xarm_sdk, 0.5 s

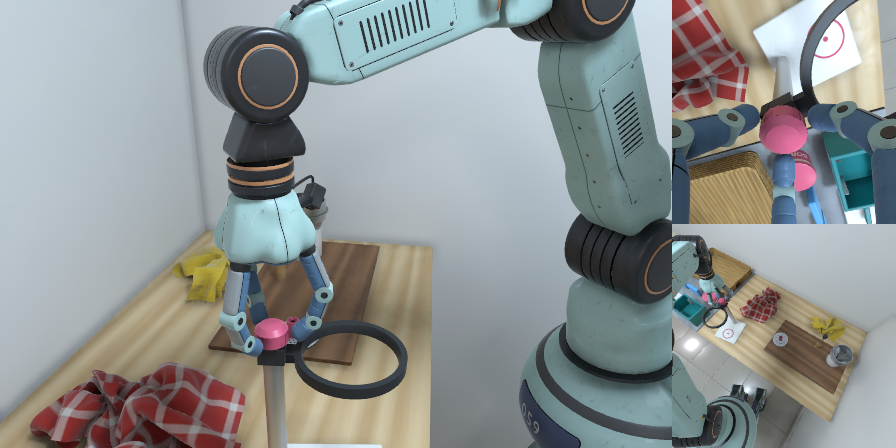R 477 88 239, -1 0 -100, -30 95 0, 40, tips 0 -28 146, 24 14 146, -24 14 146. Base. Camera 519 531 535, -22 -90 -38, -97 24 0
arm.set_servo_cartesian([477.0, 88.2, 238.8, 179.9, -0.4, -162.7])
arm.set_gripper_position(240)
arm.move_thumb(0.0, -28.4, 145.9)
arm.move_index(24.1, 14.1, 146.3)
arm.move_middle(-24.2, 13.8, 146.1)
base.move(0.0, 0.0, 0.0)

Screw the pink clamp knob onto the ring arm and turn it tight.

arm.set_servo_cartesian([476.7, 87.9, 238.9, 179.8, -0.4, -99.0])
arm.set_gripper_position(181)
arm.move_thumb(0.0, -24.7, 145.9)
arm.move_index(20.1, 12.1, 146.3)
arm.move_middle(-21.2, 11.8, 146.1)
base.move(-0.2, 0.1, 0.0)
